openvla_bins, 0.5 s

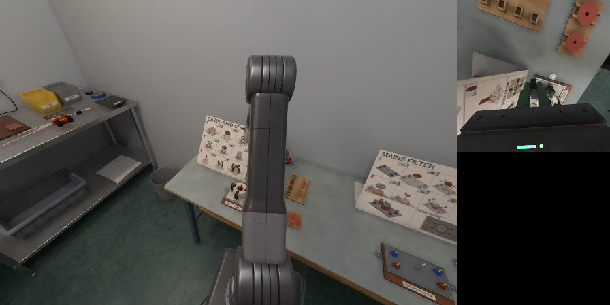R 163 104 893, 0 77 64, -8 64 -76, 13. Base. Camera 790, 0 -77 -64

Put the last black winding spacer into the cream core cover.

103 125 131 128 74 82 0 128 128 128
